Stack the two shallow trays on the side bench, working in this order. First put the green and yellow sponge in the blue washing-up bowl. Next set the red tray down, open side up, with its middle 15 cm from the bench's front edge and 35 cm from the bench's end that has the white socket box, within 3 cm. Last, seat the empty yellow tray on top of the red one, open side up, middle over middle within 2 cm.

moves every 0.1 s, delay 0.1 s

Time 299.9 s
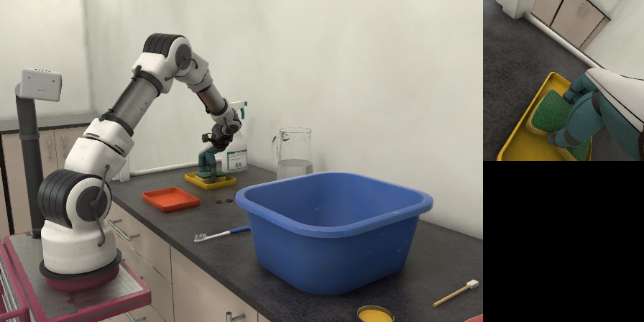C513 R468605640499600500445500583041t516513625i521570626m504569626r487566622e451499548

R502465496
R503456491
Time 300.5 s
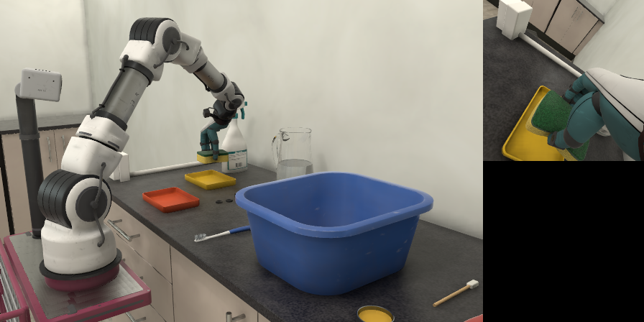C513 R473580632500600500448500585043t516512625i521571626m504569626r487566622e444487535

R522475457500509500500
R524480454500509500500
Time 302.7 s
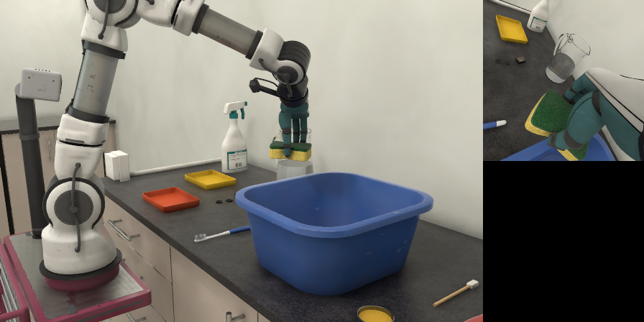C513 R530557519500600500526500597043t516512624i521571626m504569626r487566622e438473493

R524503453500509500500
R523504454500507500500
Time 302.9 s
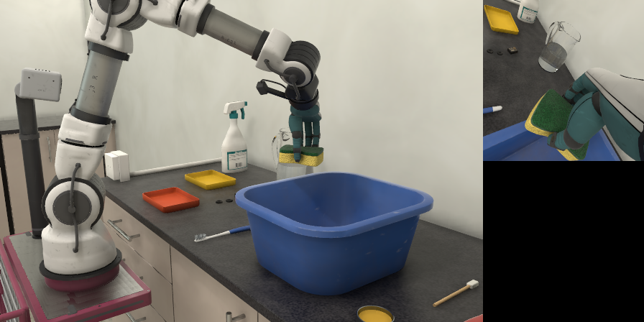C513 R537558506500600500534500594043t516512624i521571626m504569626r487566622e442475492

R522507455499505500500
R521510458499503499500
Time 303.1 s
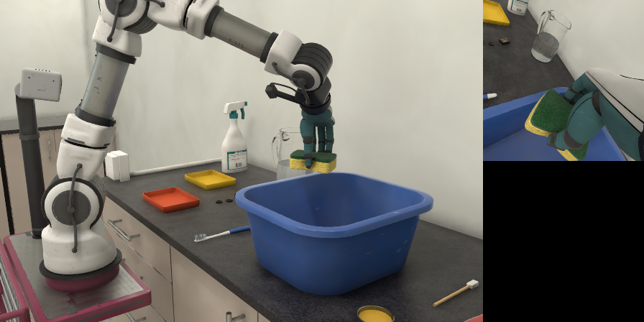C513 R541559498500600500537500593043t516512624i521571626m504569626r487566622e448477491

R516510467
R510509478
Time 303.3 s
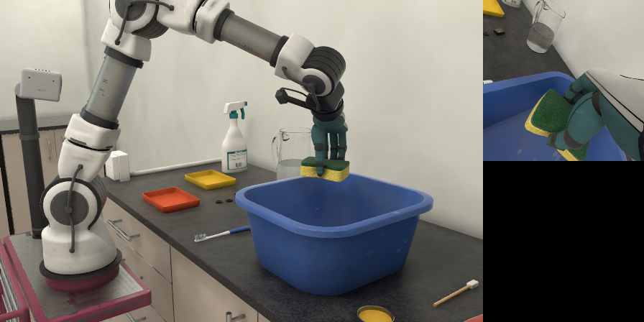C513 R546562489500600500539500592043t516512624i521571626m504569626r487566622e453479489

R505505489
hold
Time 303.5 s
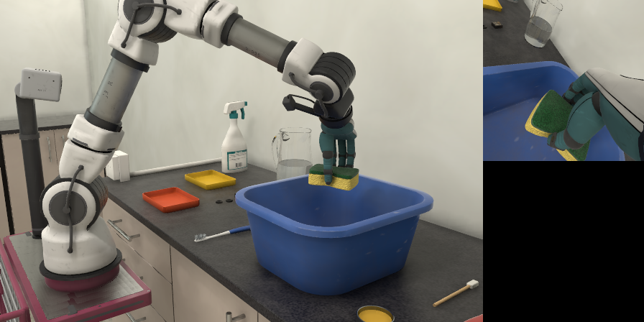C513 R548564485501600500539500592043t516512624i521571626m504569626r487566622e455480488

hold
hold
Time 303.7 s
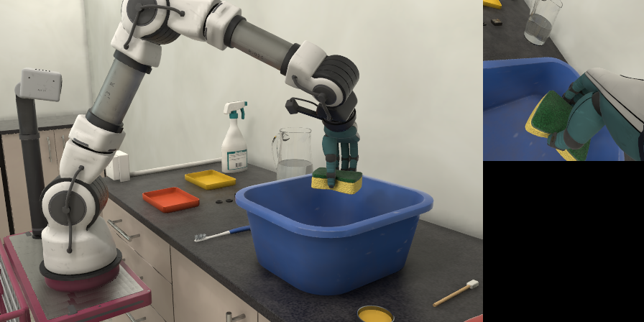C513 R548564485501600500539500592043t516512624i521571626m504569626r487566622e455480488

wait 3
R498498501
hold
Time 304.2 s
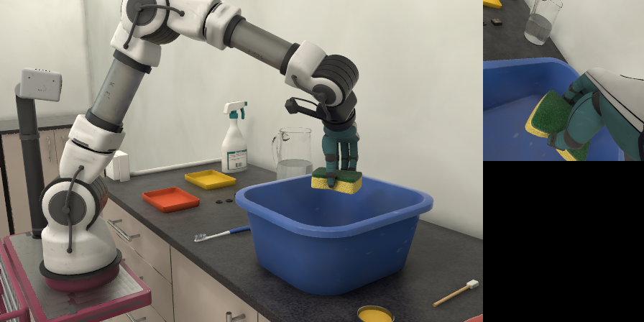C513 R548564485501600500539500592043t516512624i521571626m504569626r487566622e455480488

R498498501
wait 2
R498509500
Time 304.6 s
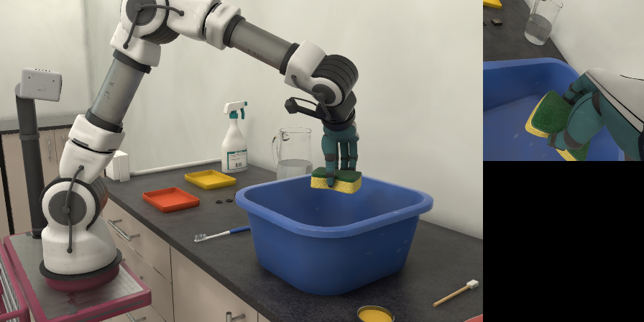C513 R548564485501600500539500592043t516512624i521571626m504569626r487566622e455480488

R498521500
R499535500
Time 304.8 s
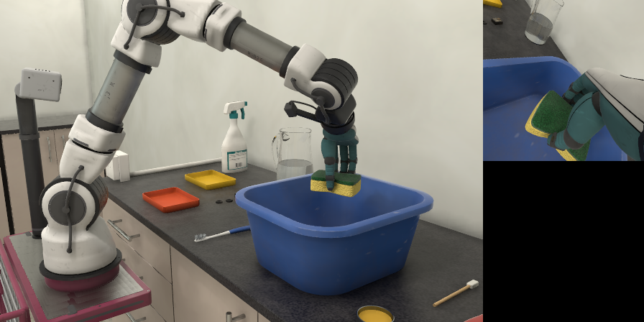C513 R548571485501600500539500592043t516512624i521571626m504569626r487566622e457481488

R499545500
R499552499500500501500
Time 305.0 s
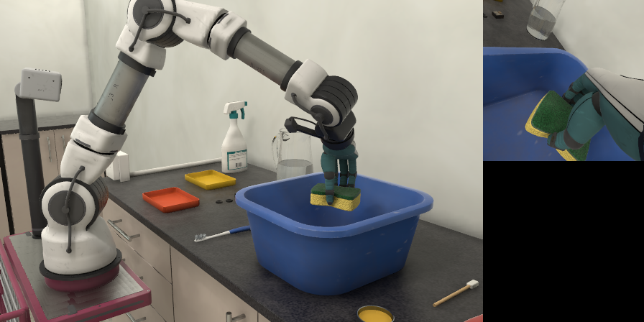C513 R548579485501600500539500592043t516512624i521571626m504569626r487566622e461483487

R498554499e528518500
R498547500e525517500
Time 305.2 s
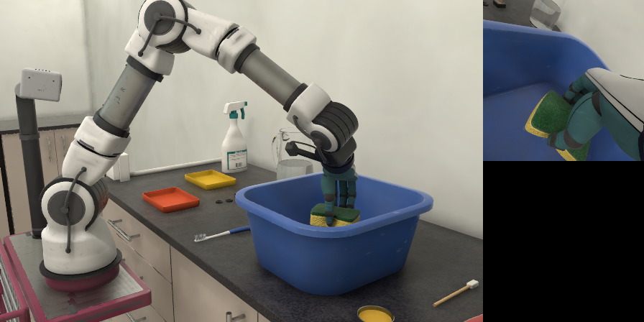C513 R548591485499600500539500592043t516512624i521571626m504569626r487566622e466487487

R498539500e521515499
R499526499
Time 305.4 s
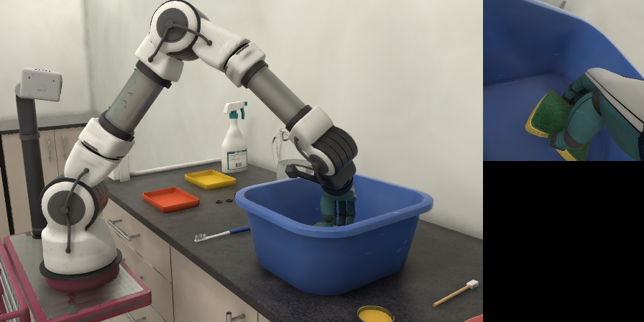C513 R548602485499600500539500592043t516512624i521571626m504569626r487566622e471490487

R498516500
R498506500
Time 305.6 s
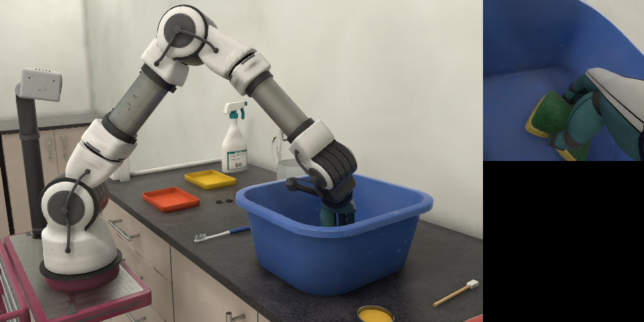C513 R547605485500600500539500592043t516512624i521571626m504569626r487566622e473491486

hold
hold
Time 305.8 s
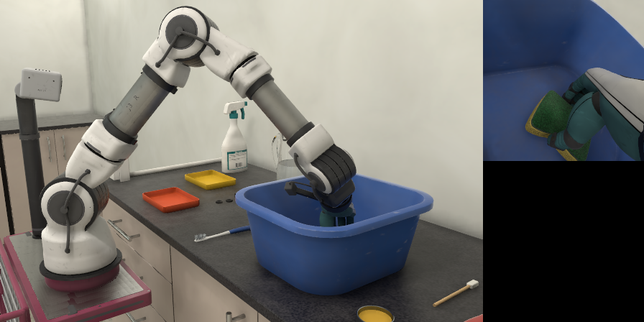C513 R547605485500600500539500592043t516512624i521571626m504569626r487566622e473492486

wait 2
R500498500
R500498500501500500500
R499498500
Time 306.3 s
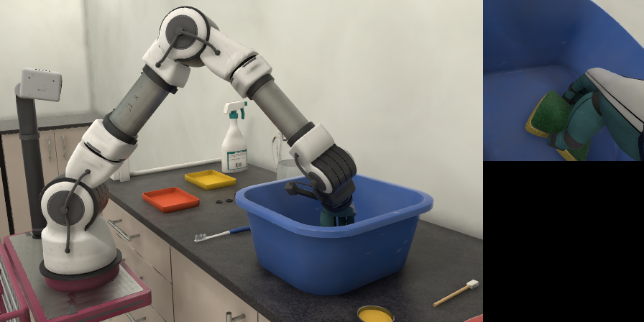C513 R548605485500600500539500592043t516512624i521571626m504569626r487566622e473492486

hold
hold
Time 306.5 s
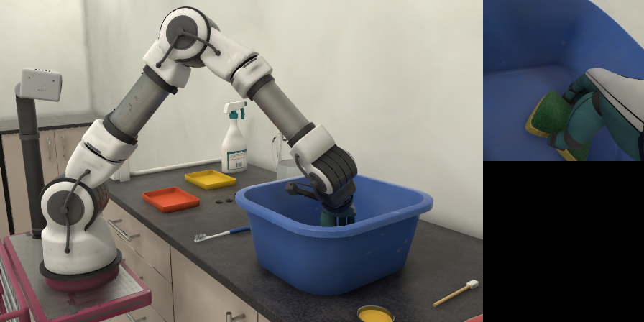C513 R548605485500600501539500592043t516512624i521571626m504569626r487566622e474492486

Rt499507500i500500499m500499499
Rt498494501i500514499m500509500r500501500
Rt496475498i500535495m500525499r500514501
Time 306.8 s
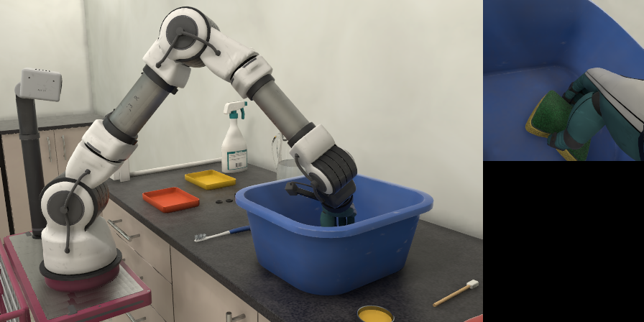C513 R548605485500600501539500592048t516509625i521575626m504571625r487567622e474492486

Rt499464490i500551485m500548490r500542495
Rt503461481m500546486r501551488
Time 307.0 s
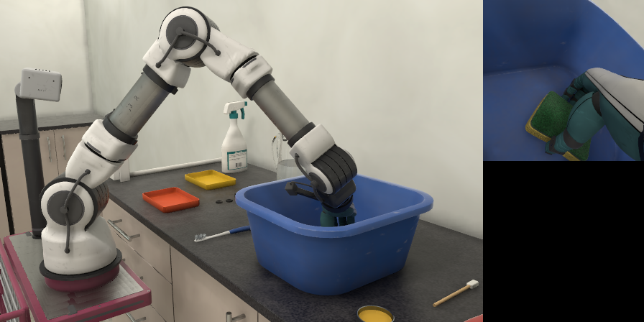C513 R548605485500600501539500592096t514483621i521613618m503604622r487592622e473492486

Rt501475485m500537484r501546484
Rt499488490i500511492
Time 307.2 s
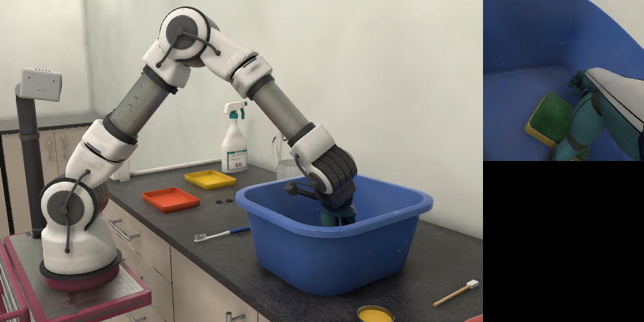C513 R548605485500600501539500592096t517467611i521624612m503622613r487617613e474492486

Rt498496495r500511493
Rt499498498r500506495
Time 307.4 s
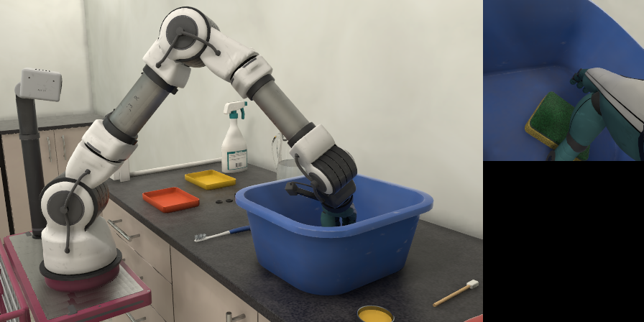C513 R548605485500600501539500592096t515464607i521629607m503630609r487628607e474492486

R498492501t500504504i500494505m501494505r500496503
R496482503i500494505m501494505r500495504
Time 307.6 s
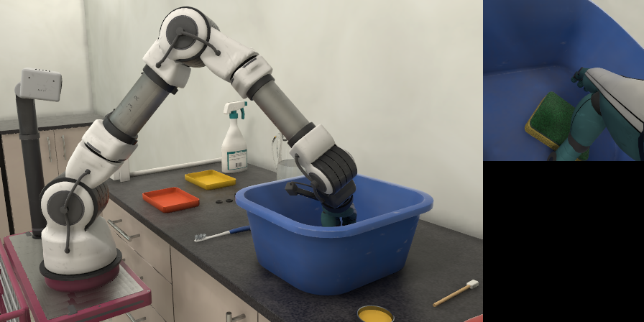C513 R548604485500600501539500592096t514464607i521629608m504629610r487629606e473491486

R494469505i500494505m500494505r500496504
R492456506t500504503i500497502m500497502r500498502
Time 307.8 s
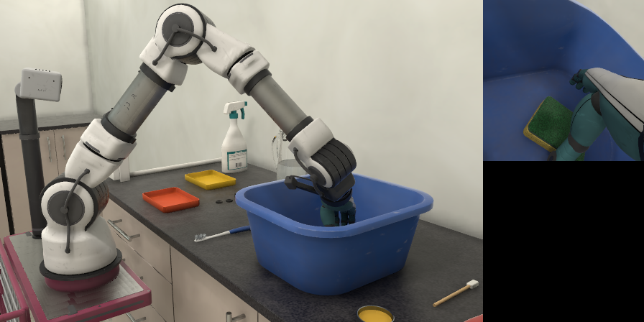C513 R547599486500600501539500592096t515468611i521624612m504625614r488624610e469489487

R491447507t500503501i500497502
R491443508t500501500i500499501
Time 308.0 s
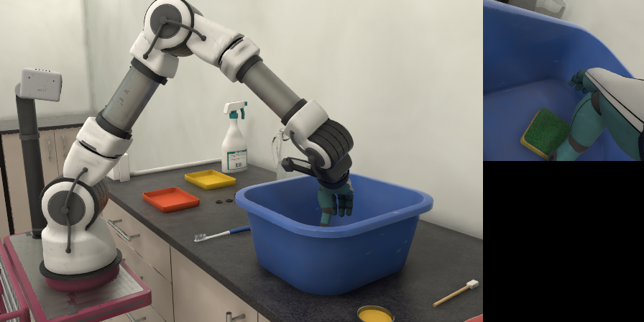C513 R545584488500600500539500592096t515470612i521622613m504623614r488624611e462484488

R490444511500501500500t500501500i500499501m500499501
R489446515500502500500t500505503i500496502m500497501
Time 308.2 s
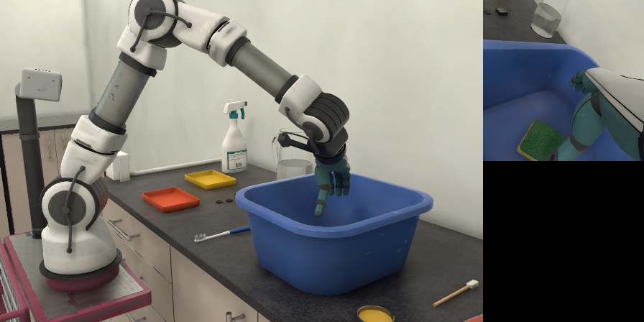C513 R543575490500600500540500592096t515470612i521622614m504623614r488623611e455480488

R489453525500504500500t500500501i500499500m500499500
R490463537500506500500t500503502i500498501m500499500
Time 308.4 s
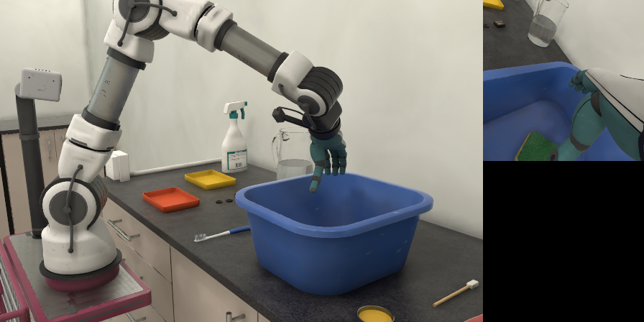C513 R541563497500600500543500590096t515473614i521620615m504621615r488623611e448477490

R490476548500508500500t500498499i500503499m500502500
R491490553500508500500
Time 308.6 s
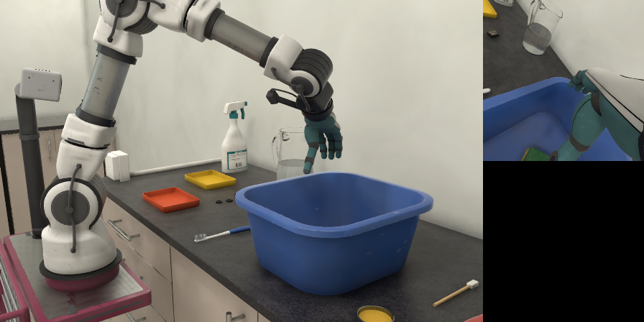C513 R539559508500600500549500587096t515473614i521621614m504622615r488623611e441474492

R491500556501508499500i500502499m500501500
R491507555501508499500
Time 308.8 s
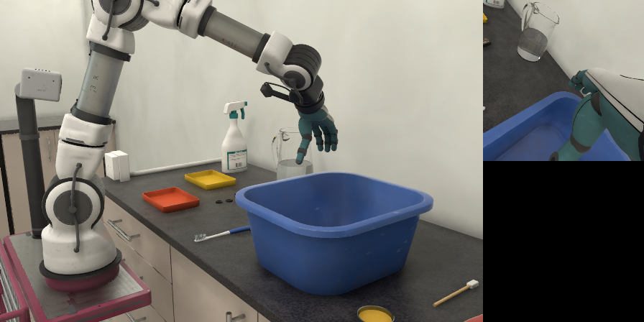C513 R538560517500600500553500585096t515472613i521622614m504623615r488623611e438473494

R489511554500508499500
R486515553500508499500
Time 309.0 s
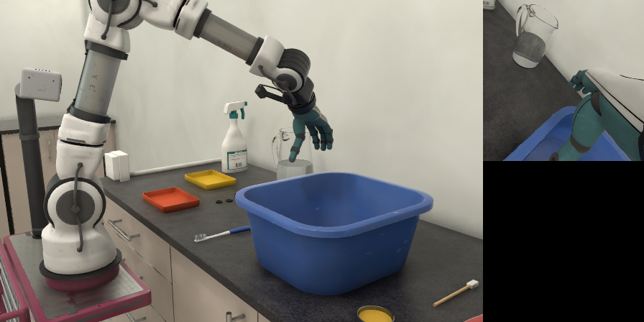C513 R537563529500600500558500581096t515471613i521622614m504623615r488623611e436473496

R481519549501508499500
R477522545501508499500
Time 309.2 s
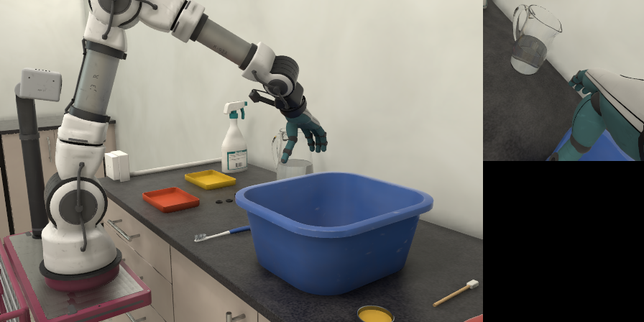C513 R532569542501600501564499577096t515471613i521622614m504623615r488623611e434473499

R473525542500508499500
R470528537500508499500
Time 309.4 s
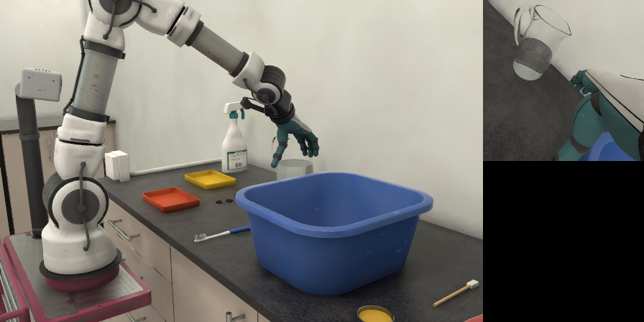C513 R528573549501600501568499574096t515471613i521622614m504623615r488623611e433473501

R467531534501508500500
R464532530501508500500
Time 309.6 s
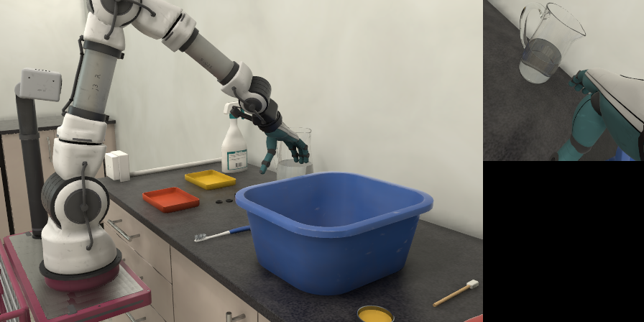C513 R520582558501600501573498568096t515471613i521622614m504623615r488623611e432473503

R461530526500508499500
R457527525500509499500
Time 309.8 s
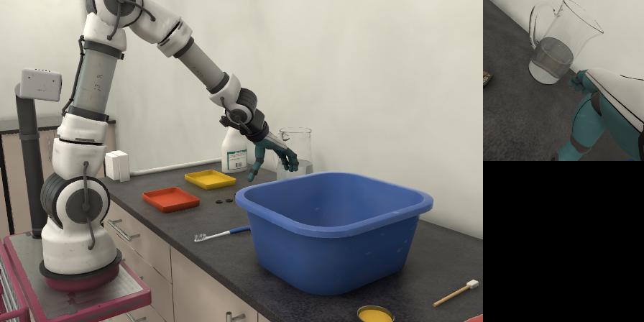C513 R511589564502600501578498563096t515471613i521622614m504623615r488623611e431473505

R455522523500508500500
R452519522500506500500e495500507
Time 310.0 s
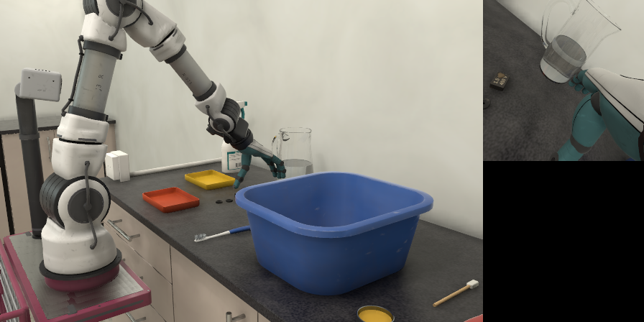C513 R504593568502600501581498559096t515471613i521622614m504623615r488623611e430473507

R449515521501504499500
R448511518501503498500
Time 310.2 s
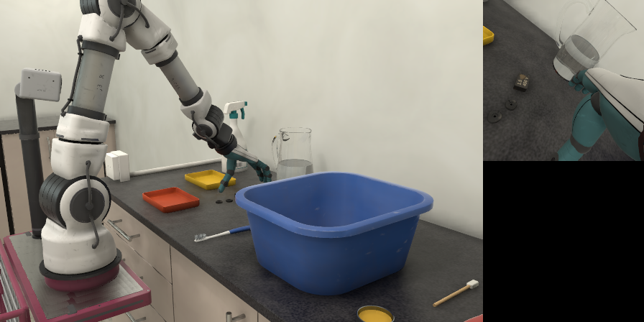C513 R493596573503600501583497556096t515471613i521622614m504623615r488623611e429473508

R446507517
R444504515
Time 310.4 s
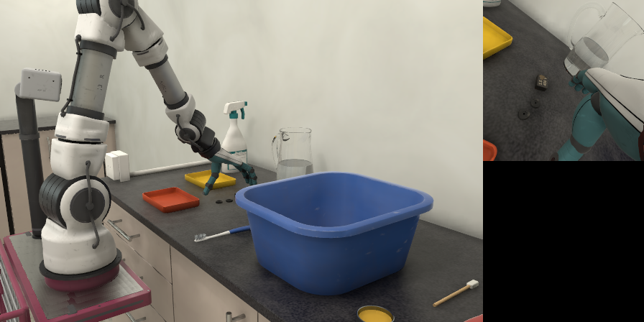C513 R482598576504600502583495555096t515471613i521622614m504623615r488623611e426472509

R444501514
R444500514500500501500
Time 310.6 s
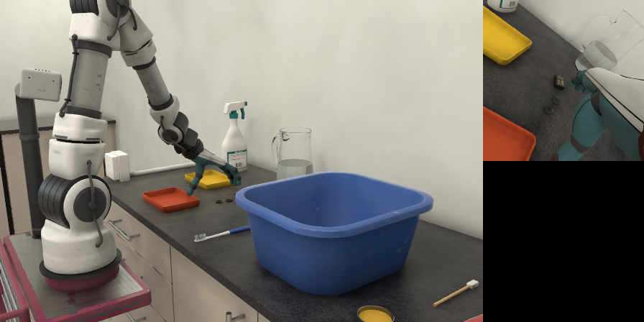C513 R467599581504600502583496555096t515471613i521622614m504623615r488623611e422472509

R445500514499500502500
R447500513
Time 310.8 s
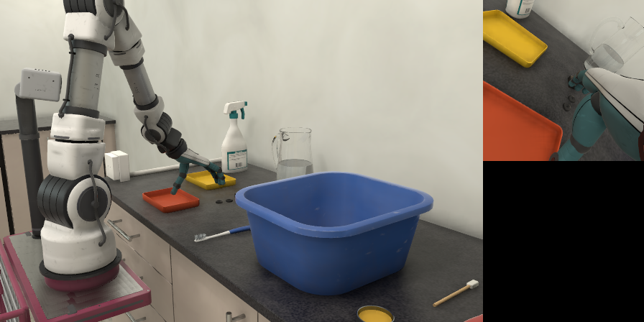C513 R458599583503600501583497555096t515471613i521622614m504623615r488623611e419472510

R453500511
R465500508
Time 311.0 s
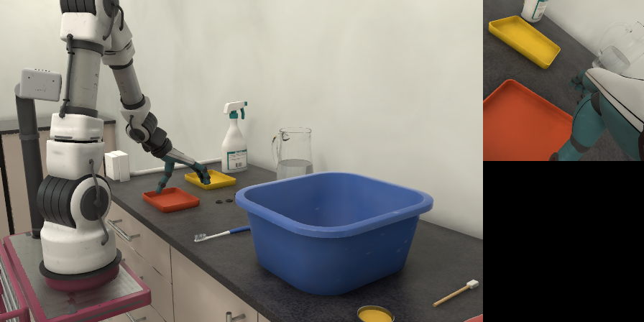C513 R446599586503600501583497555096t515471613i521622614m504623615r488623611e417472511

R477500505
R490499502
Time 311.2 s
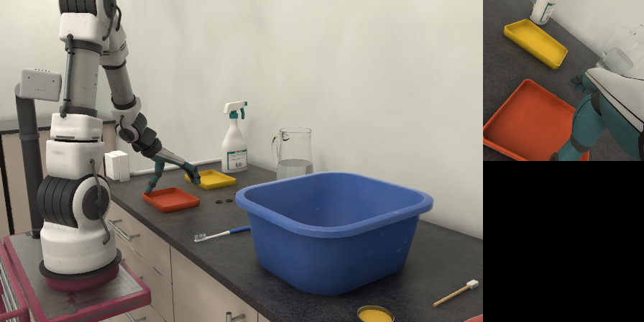C513 R443600587503600501583497555096t515471613i521622614m504623615r488623611e416472512

hold
hold
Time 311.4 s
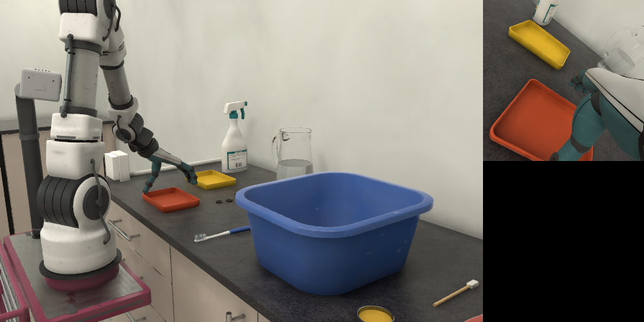C513 R442599587503600501583497555096t515471613i521622614m504623615r488623611e416472512

hold
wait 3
R499508499500499501500
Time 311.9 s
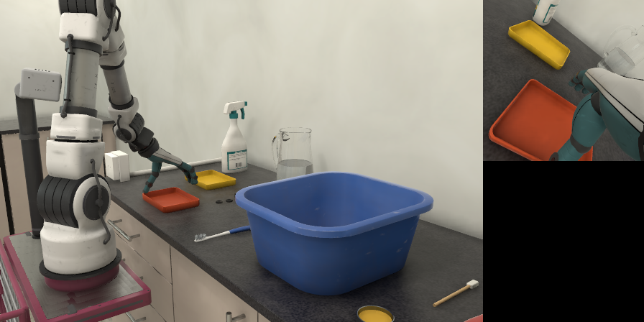C513 R442599587502600501583497555096t515471613i521622614m504623615r488623611e416472512

R499517499
R499521499
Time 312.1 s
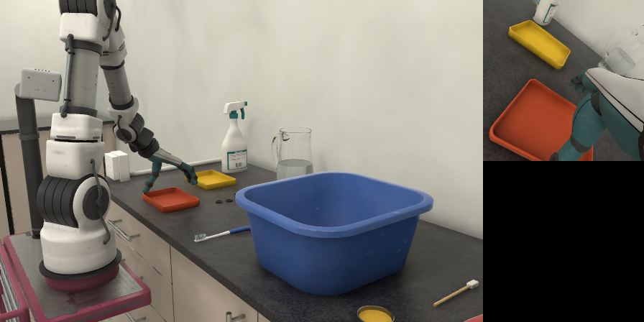C513 R442602587502600501583498556096t515471613i521622614m504623615r488623611e417473515

R499519499501500500500
R499511500
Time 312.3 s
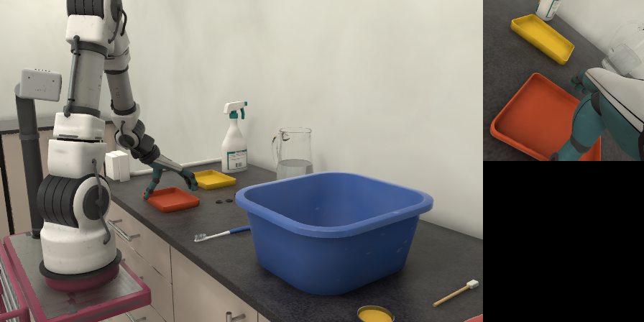C513 R442607587501600501583498556096t515471613i521622614m504623615r488623611e419474520

R499503500
hold
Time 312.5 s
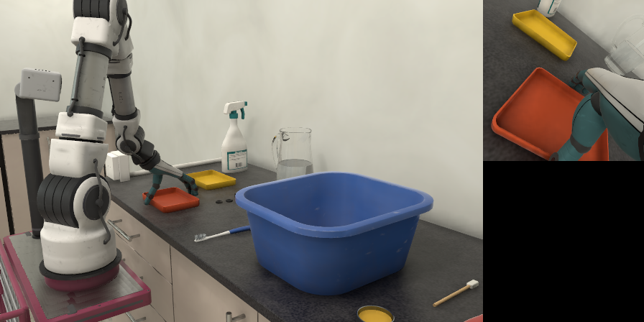C513 R442609587501600502583498556096t515471613i521622614m504623615r488623611e420475521

hold
Rt500507505i500488508m500488508r500488508
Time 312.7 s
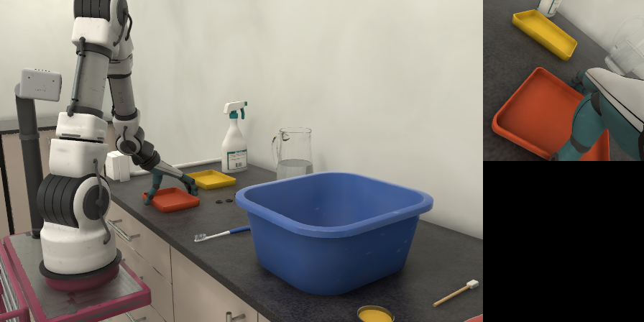C513 R442609587501600502583498556096t515471613i521622614m504623615r488623611e420475521

R499499500t500512507
Ri500487508m500487508r500488508
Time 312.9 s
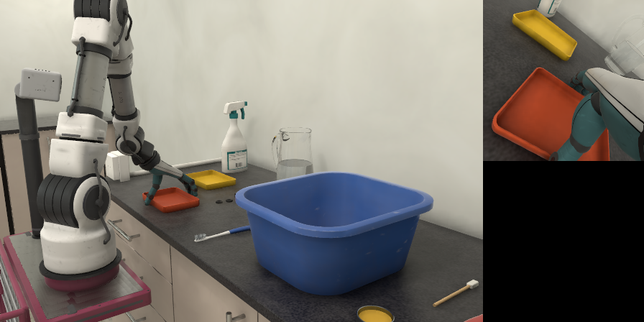C513 R442609587501600502583498556096t515476617i521615619m504615621r488615617e420475521

Rt500503502i500499500m500494503r500495503
Rt501499498i500495502m500499499r500499500
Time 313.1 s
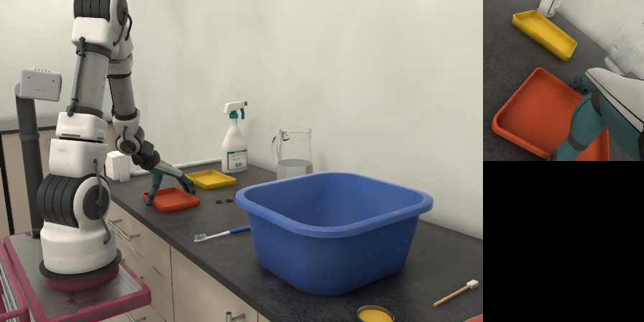C513 R442609587502600502583498556096t515476617i521615620m504612623r488612619e420475521

Rt500505501i500491503m500498499r500498501
Rt500512504i500488504m500496500
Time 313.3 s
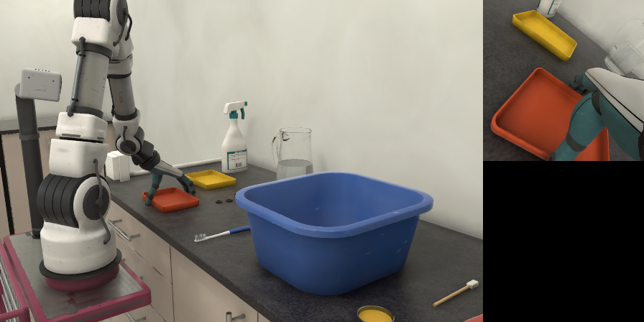C513 R442609587502600502583498556096t515477616i521613620m504611622r488612619e420475521

Rt500514506r500498501
Rt500514505i500488505m500493502r500496501
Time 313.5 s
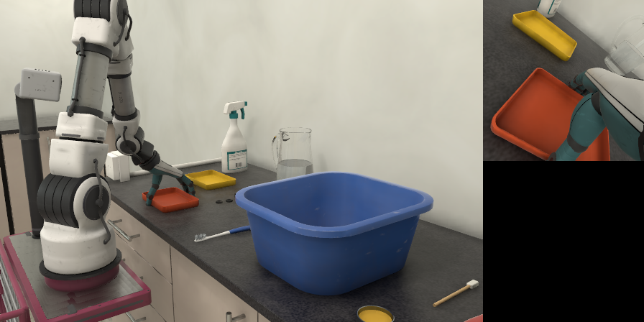C513 R442609587502600502583497556096t515479618i521612620m504611622r488611619e420475521

Ri500488505r500495501
Rt499513504r500496501
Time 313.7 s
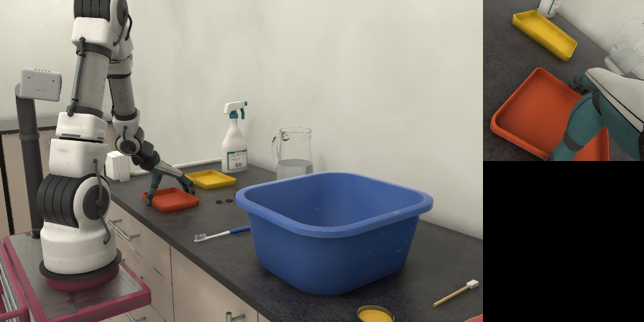C513 R442609587502600502583497556096t516480618i521614620m504611622r488611619e420475521

Ri500485505r500497501
hold
R499499499t497511503
